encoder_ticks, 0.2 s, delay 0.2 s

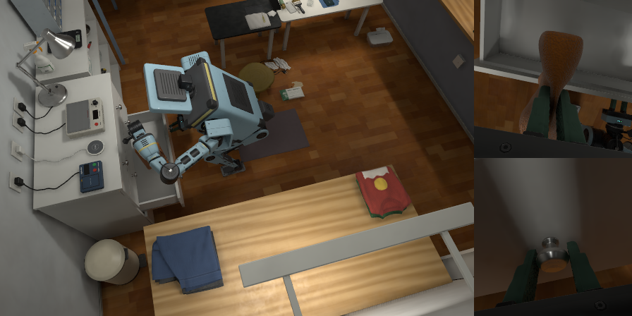R joints 36 37 -65 114 -61 -65 95, 404 -162 374, 91 0 -42, 0 -100 -1, 34. L joints 142 39 -80 107 101 -103 71, 531 166 749, 0 0 -100, 1 -100 0, 9. Torso joints 115. Base. Camera 208 1154 2414, -10 -43 -90, -97 23 -1
2463,2475,1310,3346,1354,1311,3124,34,3668,2489,1140,3271,3194,881,2857,9,115,0,0,2048

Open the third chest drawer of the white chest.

2459,2470,1310,3348,1356,1304,3119,0,3669,2427,1124,3221,3176,892,2859,5,115,0,0,2048
